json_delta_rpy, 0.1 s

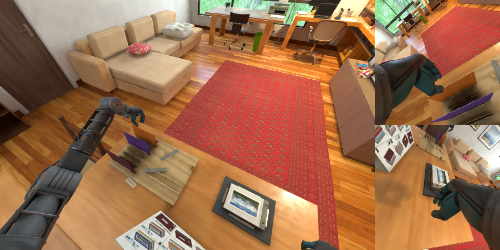R 372 -395 119, -2 0 -100, 51 86 -1, 19, tips 15 30 125, 24 63 126, 6 64 126, -10 40 66. L 660 503 195, -6 -1 -100, -99 14 6, 20, tips 15 -29 124, 24 -64 125, 7 -64 125, -10 -41 65. Base. Camera 233 28 817, 62 24 -75, 36 -93 0

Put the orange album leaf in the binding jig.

{"left": {"position": {"x": 0.0, "y": 0.2, "z": -1.9}}}
